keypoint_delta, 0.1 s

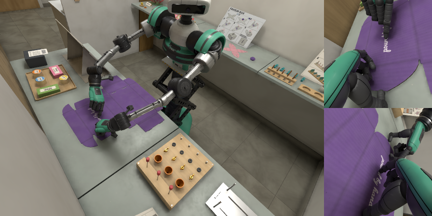R -306 739 635, -35 90 -27, 60 -1 -80, 62, tips 14 -6 124, 15 99 125, 6 43 74, -10 40 66, -22 39 59. L -212 755 494, -6 100 2, 93 6 -37, 32, tips 14 -14 108, 16 -78 108, 6 -43 74, -10 -40 66, -21 -39 59. Base. Camera 1574, 8 73 68, 99 -11 0

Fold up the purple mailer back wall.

R499510500510501491492501515t508510502i502496501m500500501r500500501l500500500 L497496501496501503505501499t503497499i500500499m500500500l500500500 B500500500
